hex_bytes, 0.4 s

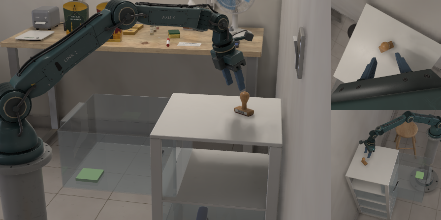R 216 523 1582, 30 94 18, 51 0 -86, 52. Camera 849, 0 36 93, 100 1 0

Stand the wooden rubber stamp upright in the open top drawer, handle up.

89C80685E7E680A83F860
